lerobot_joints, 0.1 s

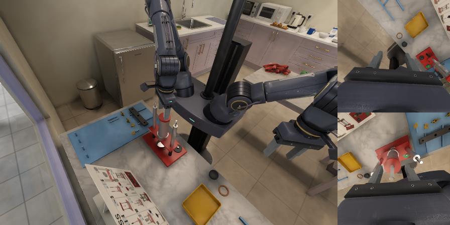R joints -27 32 17 104 -27 63 80, 363 14 286, 0 0 -100, -35 -94 0, 62. L joints -56 -38 -53 107 -50 98 43, 253 442 365, 0 0 -100, 65 -76 0, 63. Torso joints 590. Base. Camera 713 362 762, -53 -48 -70, -73 67 9
{"right_j1.pos": -26.8, "right_j2.pos": 31.7, "right_j3.pos": 17.4, "right_j4.pos": 104.0, "right_j5.pos": -26.9, "right_j6.pos": 62.6, "right_j7.pos": 79.7, "right_grip.pos": 56, "left_j1.pos": -56.4, "left_j2.pos": -38.5, "left_j3.pos": -53.5, "left_j4.pos": 107.4, "left_j5.pos": -50.5, "left_j6.pos": 98.4, "left_j7.pos": 43.5, "left_grip.pos": 57, "t1.pos": 590.1, "forward.pos": 0.0, "left.pos": 0.0, "turn_left.pos": 0.0}

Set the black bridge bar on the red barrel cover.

{"right_j1.pos": -25.2, "right_j2.pos": 28.3, "right_j3.pos": 16.9, "right_j4.pos": 100.7, "right_j5.pos": -24.9, "right_j6.pos": 67.9, "right_j7.pos": 78.1, "right_grip.pos": 50, "left_j1.pos": -56.4, "left_j2.pos": -38.5, "left_j3.pos": -53.5, "left_j4.pos": 107.4, "left_j5.pos": -50.5, "left_j6.pos": 98.4, "left_j7.pos": 43.5, "left_grip.pos": 57, "t1.pos": 590.1, "forward.pos": 0.1, "left.pos": 0.0, "turn_left.pos": 0.0}
